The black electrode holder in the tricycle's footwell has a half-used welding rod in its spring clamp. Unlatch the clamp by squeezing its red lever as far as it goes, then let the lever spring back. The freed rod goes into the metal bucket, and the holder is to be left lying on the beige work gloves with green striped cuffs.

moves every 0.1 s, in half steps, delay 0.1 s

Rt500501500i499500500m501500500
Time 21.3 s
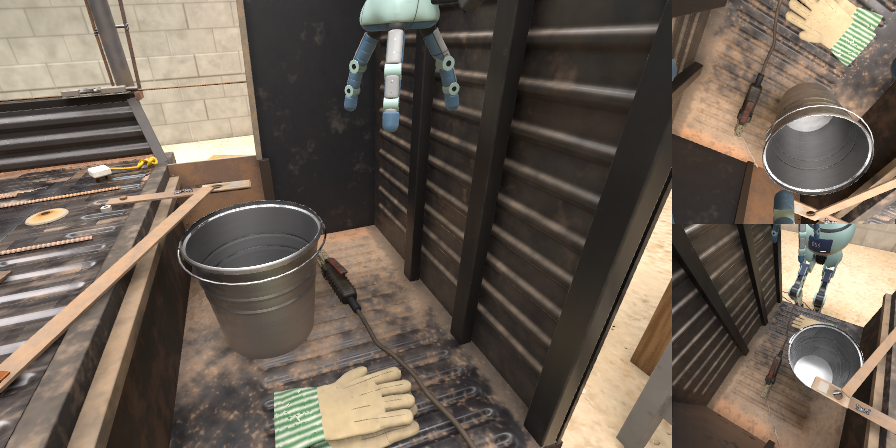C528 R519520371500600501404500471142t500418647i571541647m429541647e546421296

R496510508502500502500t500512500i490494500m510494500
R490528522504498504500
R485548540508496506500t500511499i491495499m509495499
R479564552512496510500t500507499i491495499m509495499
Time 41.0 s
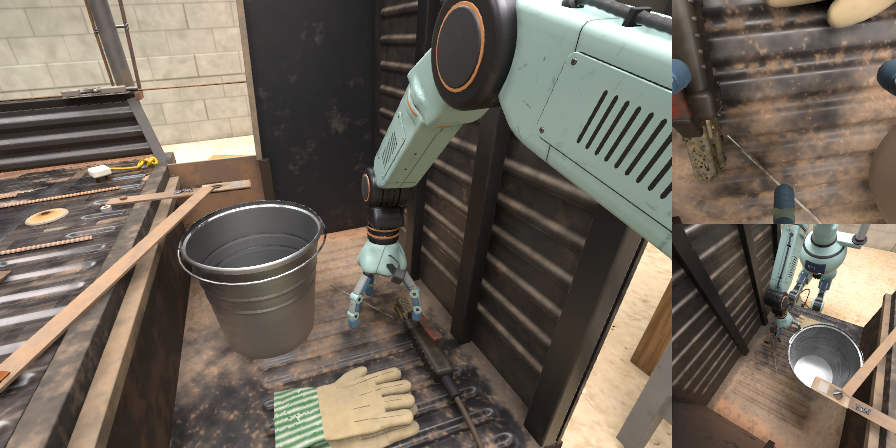C528 R516622388495598483404500528127t500428647i562536647m438536647e537503336

R498502520506466502500t500506500i490494500m510494500
R498502520506466502500t500505500i490494500m510494500
R498504520506466502500t500506499i490494500m510494500
R498504520508466502500t500507499i490494500m510494500
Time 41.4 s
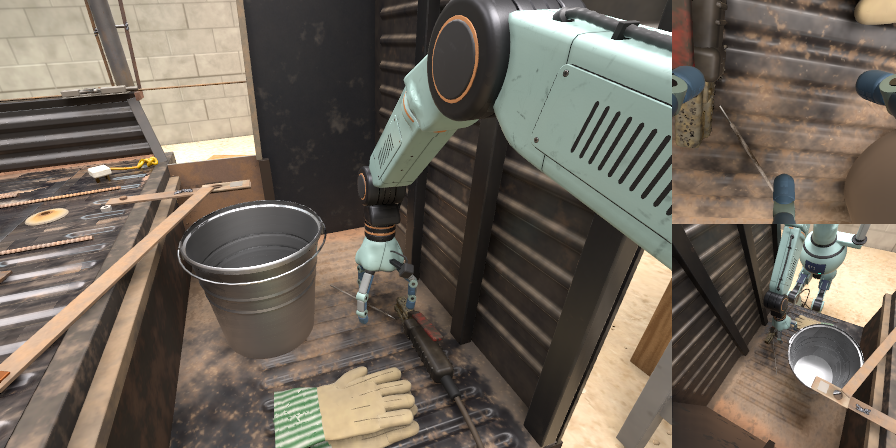C528 R515623392498599487400498503105t500436647i550529647m449529647e536505336

R500504522508466502500t500508499i490494499m510494499
R500504522506466502500t500509500i490494495m510494495
R498506524506466502500t500509501i490494491m510494491
R498508524506468502500t500509500i488493487m512493487
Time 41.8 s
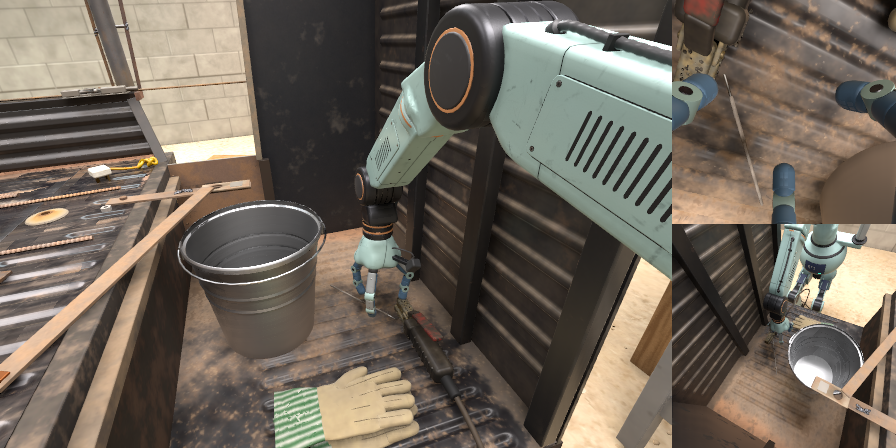C528 R515624397499600491403497477080t500445646i538522645m462522645e536508337

R498510524506466502500t500511496i491495490m509495490
R500512526508466502500t500512492i497498494m503498494
R498512528508466502500t500512489i498499498m502499498
R498514530506466502500t500512490
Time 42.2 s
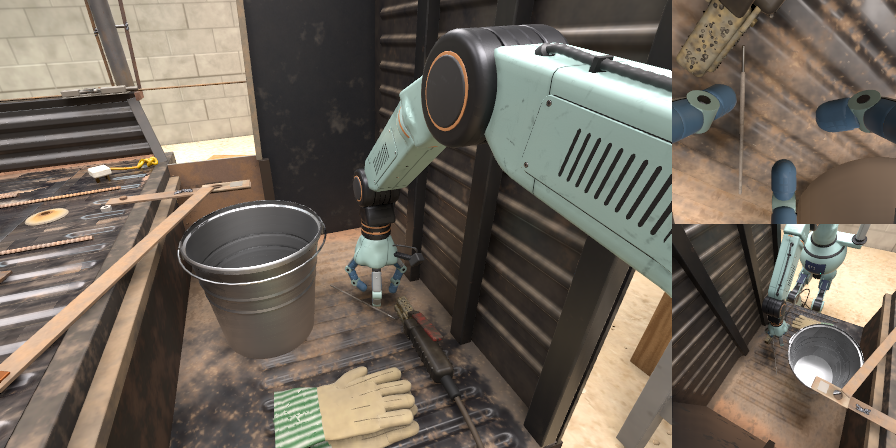C528 R515626402500600496412498453052t500459643i526515633m474515633e536512338

R498518528506468502500t500509498i494497498m506497498
R500516526506470502500t500498503i499500500m501500500
R500512522506474502500t500498500
R498510518506480500500t500500496i502501501m498501501
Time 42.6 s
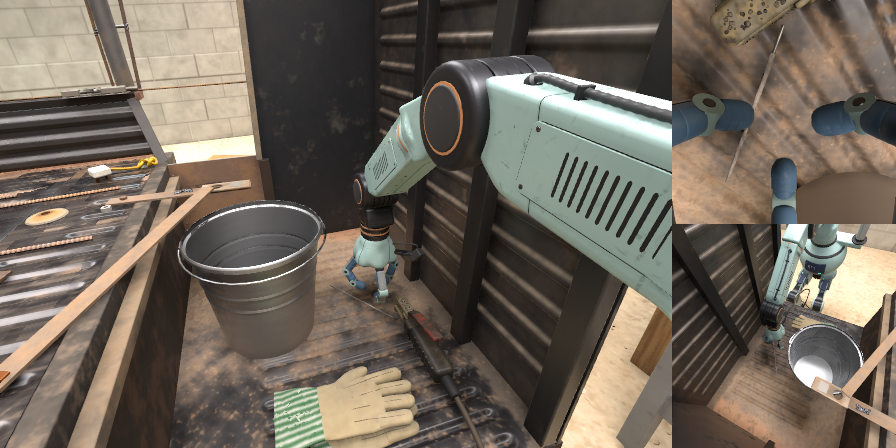C528 R515629409499600499426499433041t500470637i523514632m477514631e536519339

R498508514504486500500t500504495i500500501m500500501
R500506510502490500500t500505497i493495497m508495497
R502504506502492502500t500502499i501500500m499500500
R500500504m498501501
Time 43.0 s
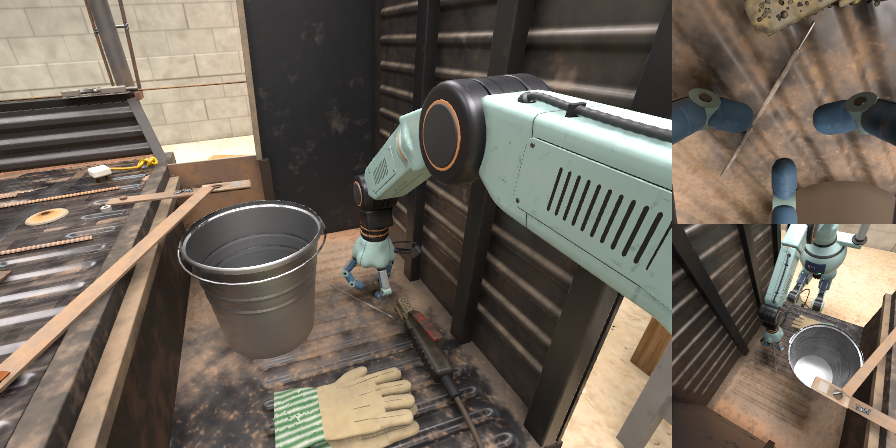C528 R515631412499600502435501424040t500471633i524514632m476514632e536522340

Rt500499500i504502502
Rm498501501
hold
R500502500t500506500i495498500m505497500
R500512502
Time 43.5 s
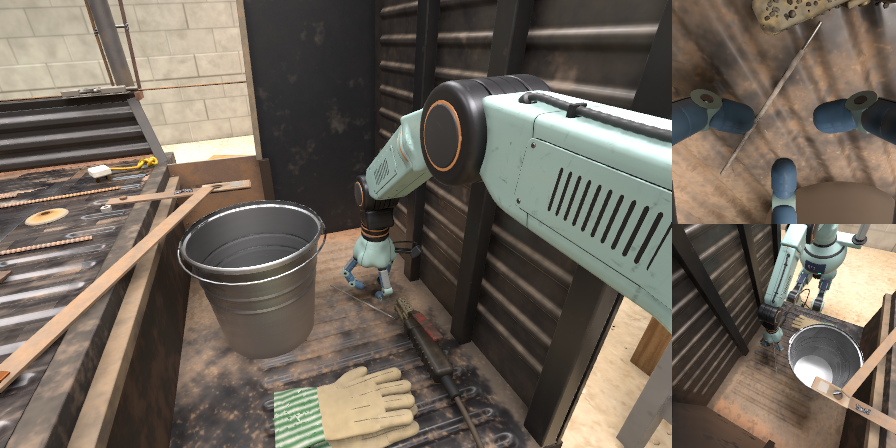C528 R515631412498600503436501423042t500471633i525514633m475514633e536522340

R500524502t500501500i499500500m501500500
R500534502500502500500t500503498i495497497m505497497
R498538502t500501500i499499500m501499500
R498540502t500503498i494496497m507496497
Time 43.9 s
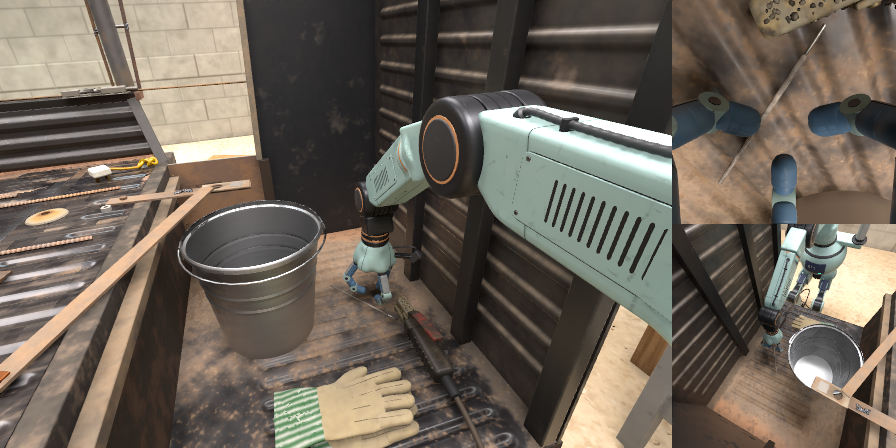C528 R515635413498600502436501423034t500475632i522513632m479512633e536527340

R500538502t500506497i489494494m511494494
R500534502t500500501i501500501m499501501
R500528502t500498502
R500520500
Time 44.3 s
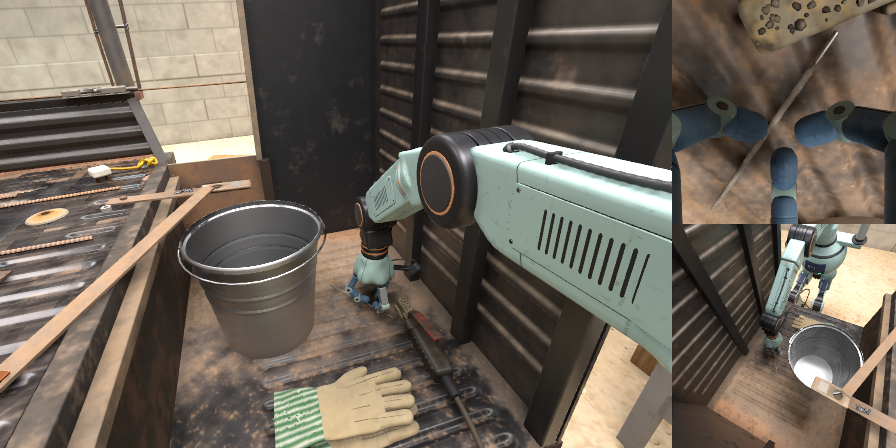C528 R514643413498600502436501423018t500480630i514508629m487508629e536536340

R500514500
R498508502
R500506500
hold
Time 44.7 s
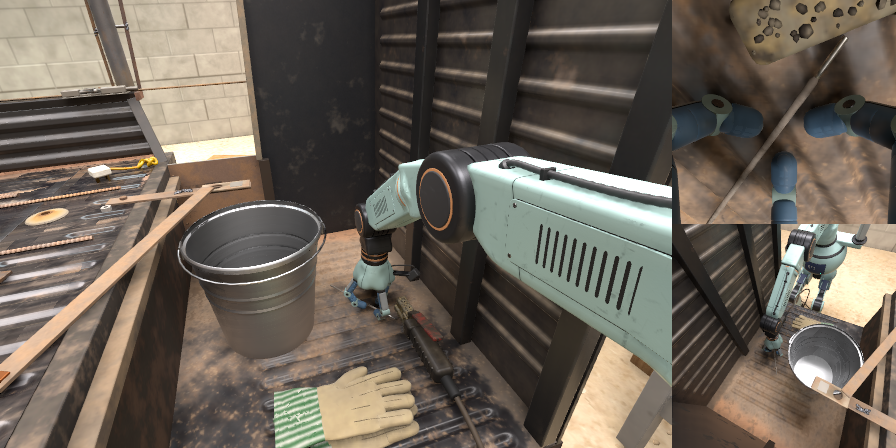C528 R514647413498600503436501423030t500477633i520511633m480512633e536540340

R500500500
hold
hold
Rt500506500i495498500m504497500
hold
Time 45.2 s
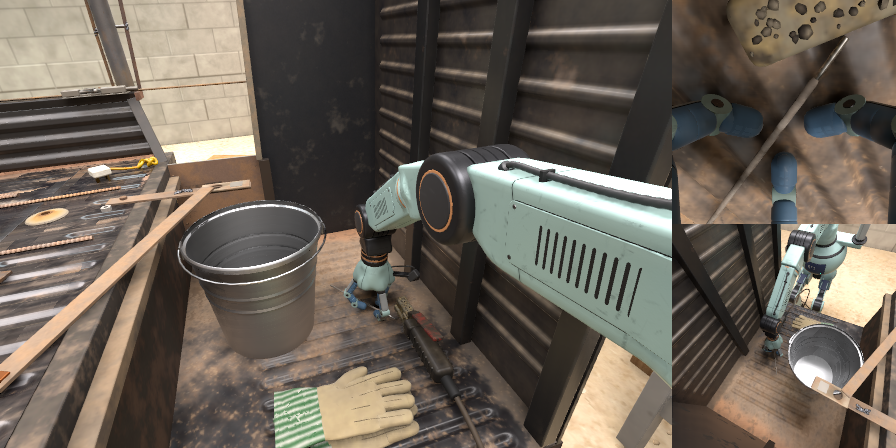C528 R514647413498600503436501423030t500477633i520511633m480512633e536540340

Rt500506500m505497500
Rt500504500i496498500m505498500
Rt500503500i496497500m505498500
Rt500503500i496497500m505497500
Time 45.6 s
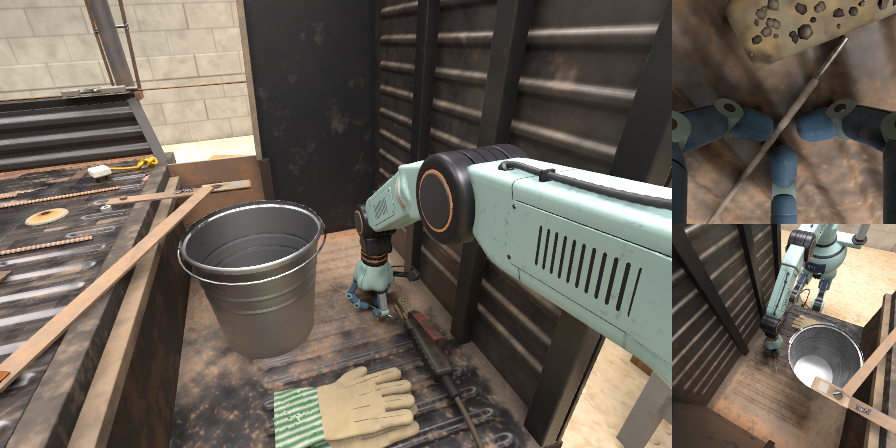C528 R514647413498600503436501423017t500484633i515509633m486508633e536540340

Rt500504500i496497500m505497500
Rt500504500i495498500m505497500
Rt500504500i495498500m505497500
Rt500505500i495498500m505497500
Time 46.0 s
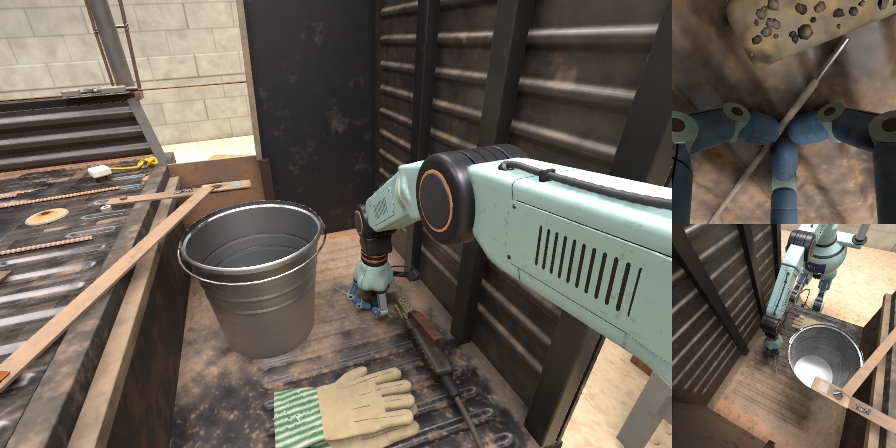C528 R514647413498600503436501423006t500488633i510506633m491505633e536540340

Rt500499500i496497500m505497499
Rt500501499i499499499m502498498
Rt500504497i496497496m505496495
hold
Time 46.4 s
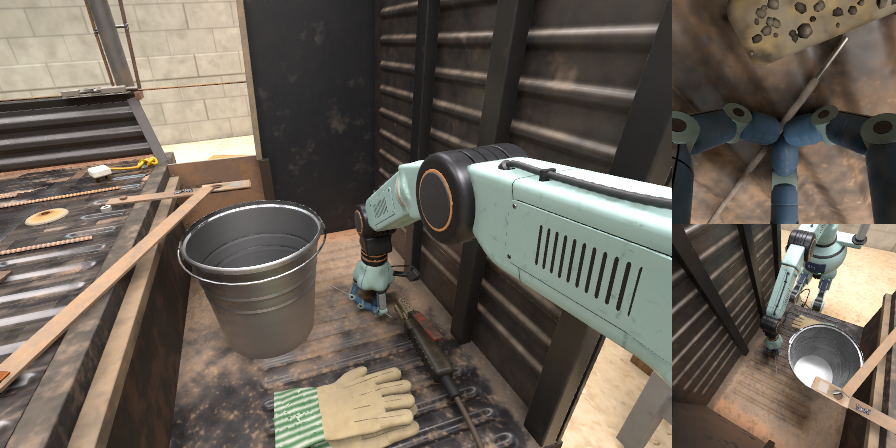C528 R514647413498600503436501423003t500488633i507505633m494504634e536540340

Ri495497496
Rm506496495
Rt500505497i494496495
Rt500506497i494495495m507495494
Rt500506496i493495494m508494493
hold
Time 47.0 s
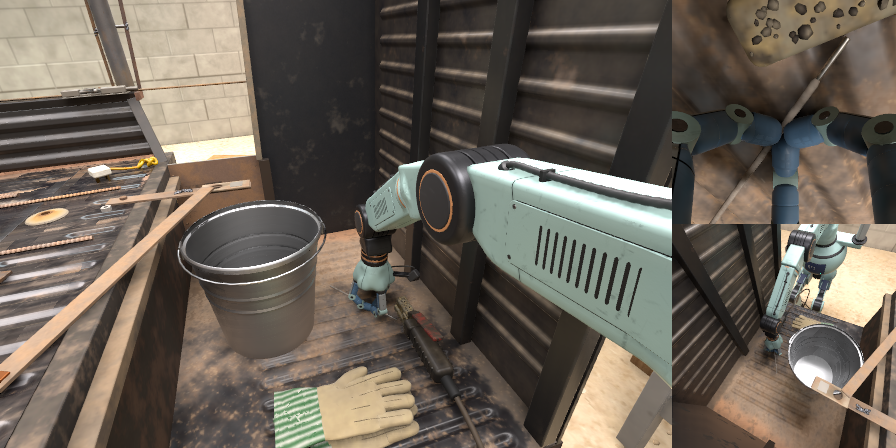C528 R514647413498600503436501423002t500489633i507505633m494505633e536540340

R500496500t500507496i492494493m509494492
R502492502
R502486502t500508495i491493492m510493491
R502478502i490493491m511492490
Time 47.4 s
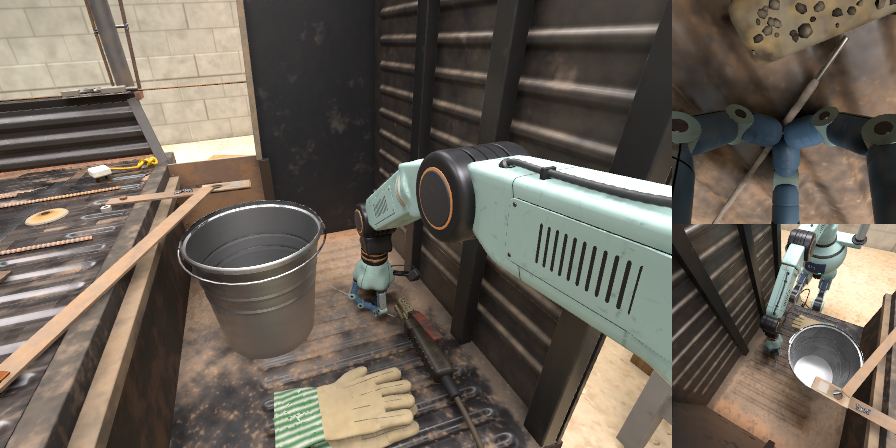C528 R514646413498600503436501423002t500490632i507505633m494505633e536539340

R502468504
R506460504
R510446506
R512428508
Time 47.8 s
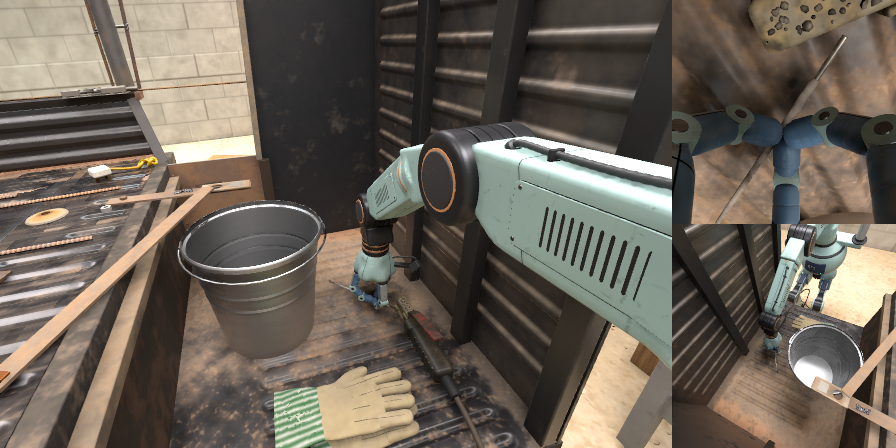C528 R515640414498600503436501423001t500490632i506505633m495505633e537533340

R514412508
R516402508
R514400506498496498500
R510398506498492498500
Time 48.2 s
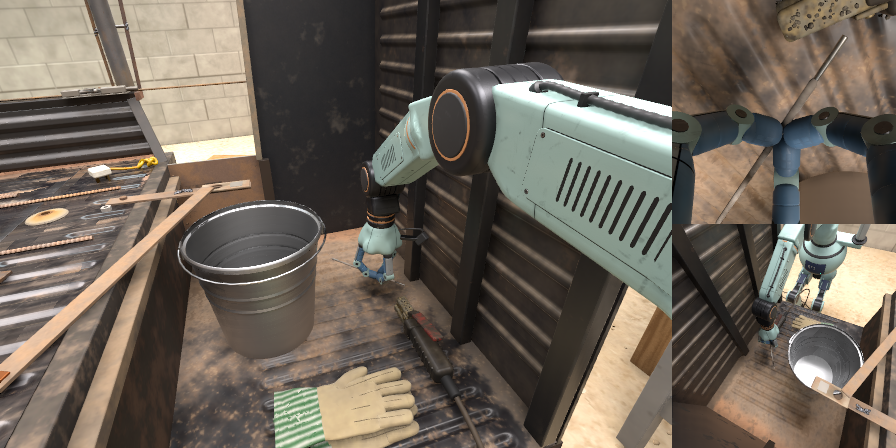C528 R518622416498600503436501423001t500490632i506505633m495505633e539518340

R504398504498488500500
R502396502498484500500
R500396500500484500500
R500396500500484500500
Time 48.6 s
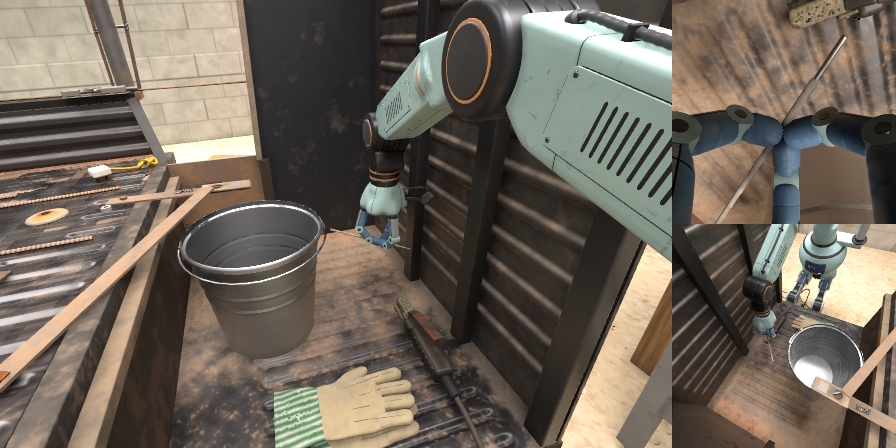C528 R520599416498600502443501418001t500490632i506505633m495505633e540504337

R498398500500482500500
R494400500500480500500
R480406496500476496500
R462418491502472492500
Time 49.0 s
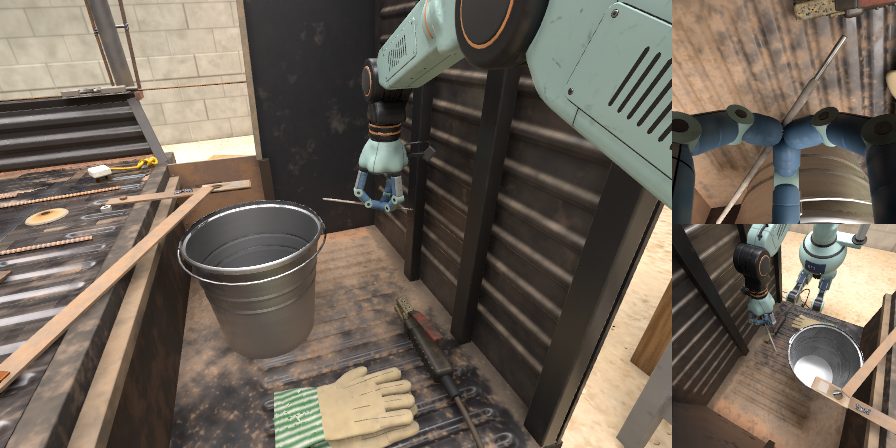C528 R519577416498600503454502411001t500490632i506505633m495505633e541493333

R440444487506470490500
R428470485508470488500
R420488483510468486500
R416498481510468486500
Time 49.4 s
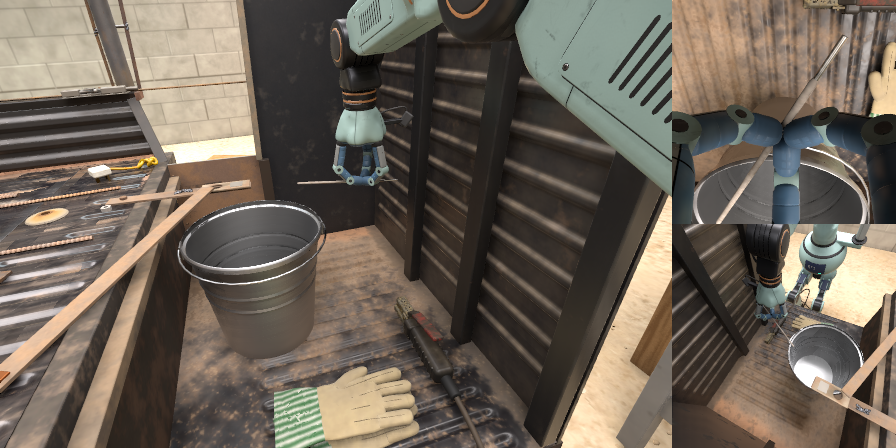C528 R508564414504600507475508404001t500490632i506505633m495505633e534489329

R416502479510468486500
R416504479510470486500
R416504479510470486500
R414502481510468486500
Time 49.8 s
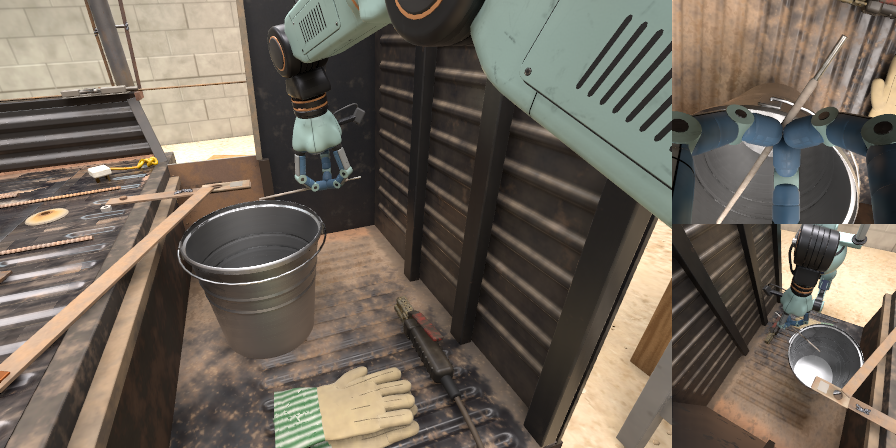C528 R490564410513598516500516401001t500490632i506505633m495505633e524490325

R416502481510468488500
R418502481510470488500
R430502483510474488500
R448502487508482492500
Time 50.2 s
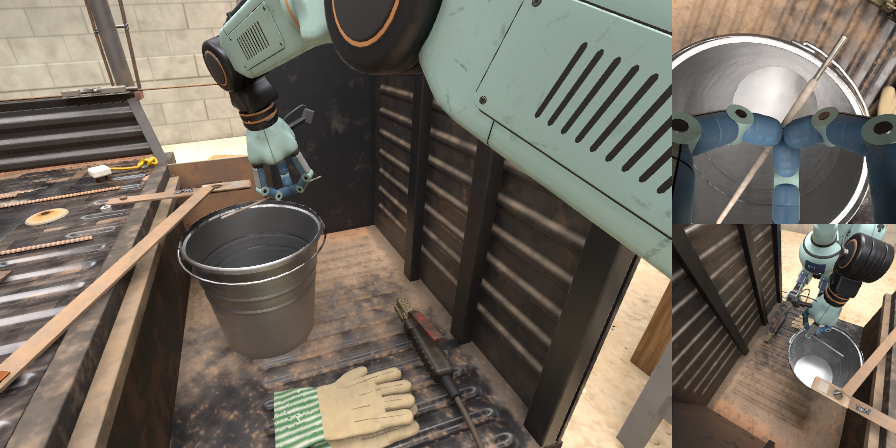C528 R471564406517595527525522406001t500490632i506505633m495505633e513494321

R472502494504490496500
hold
hold
hold
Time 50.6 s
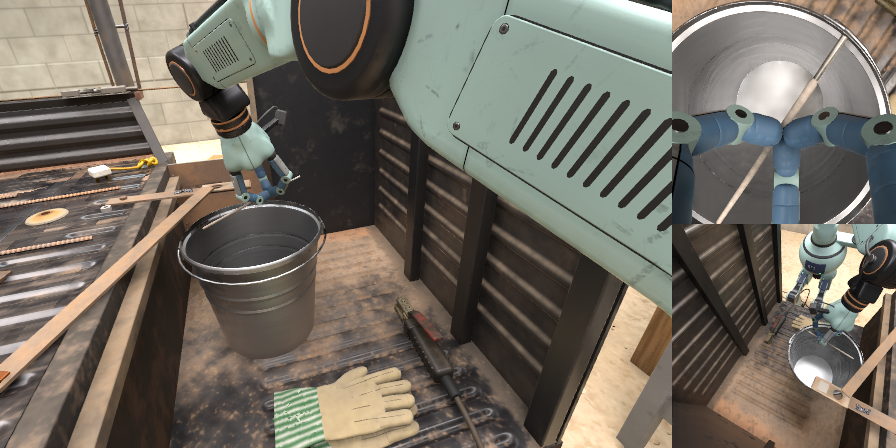C528 R464564405519593532534524409001t500490632i506505633m495505633e509497319

R500520496500500502500
R498544494502498504500
R498564496
R498578498
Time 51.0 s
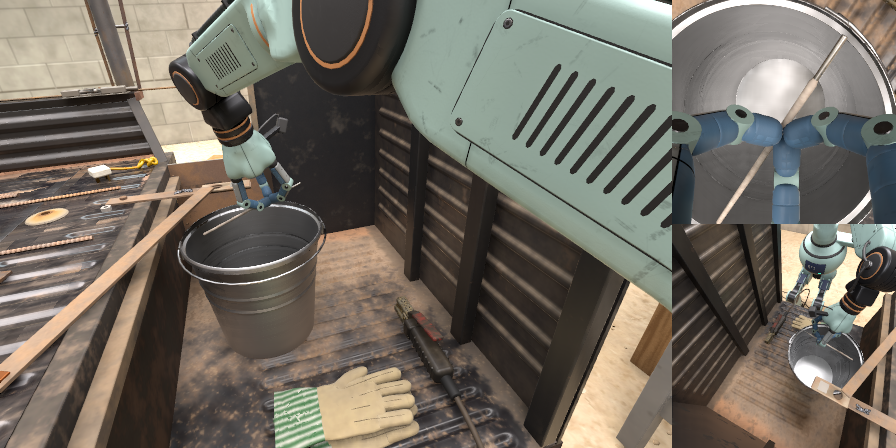C528 R464569404518593532534525409001t500490632i506505633m495505633e509496319

R498586498
R500586498
R500588498
R500586500
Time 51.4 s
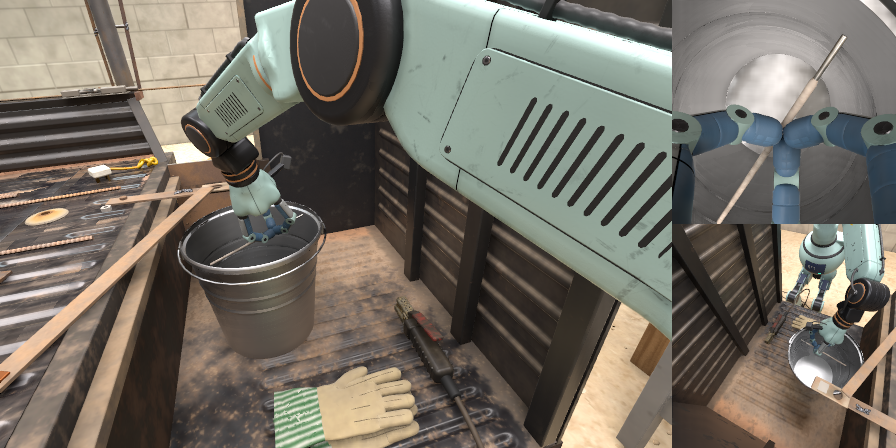C528 R464587403517593533534525410001t500490632i506505633m495505633e507503321

R500586500
R500586500
R498588500
R500586500
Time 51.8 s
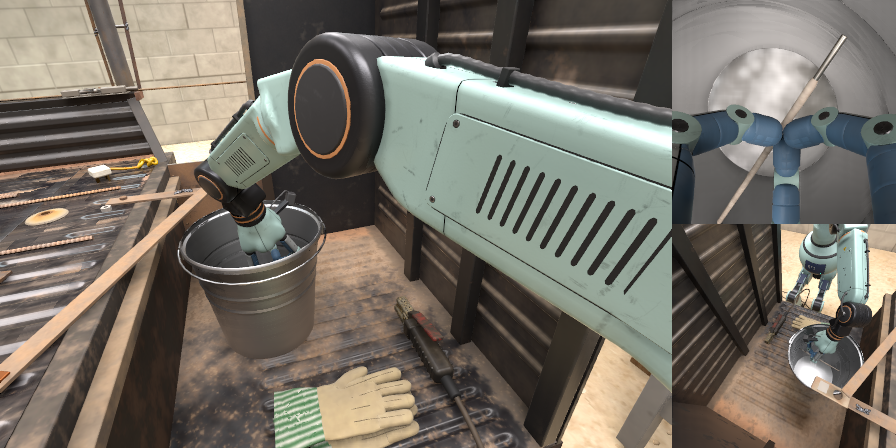C528 R464606403517593532534525409001t500490632i506505633m495505633e506514323

R500574500
R500562500
R500550498
R500540500
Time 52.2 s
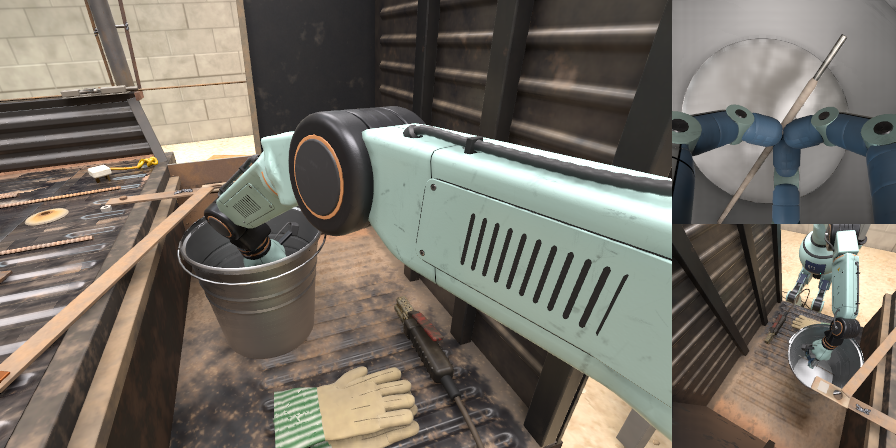C528 R463622403517593532534525409001t500490632i506505633m495505633e504527324

R500526500
R500516500
R500506500
R500502500
